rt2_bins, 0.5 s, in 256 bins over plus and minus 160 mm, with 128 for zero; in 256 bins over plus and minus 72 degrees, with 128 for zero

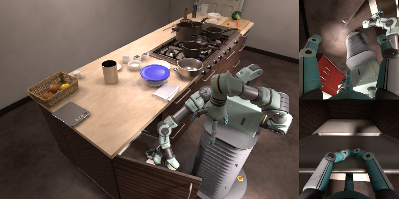R 379 -469 563, 5 -97 -23, -87 7 -48, 0, tips 0 -3 145, 5 5 146, -11 7 147. L 452 -43 1219, 0 0 -100, 0 -100 0, 142, tips 0 82 147, 71 -41 147, -71 -41 147. Camera 1083 105 1876, -61 -47 -64, -61 79 0

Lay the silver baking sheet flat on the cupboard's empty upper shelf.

0 129 116 88 125 128 128 209 128 128 128 128 128 128 128 128 128 128 128 128 128 128 128 0 128 128 128 128 128 128 128 128 128
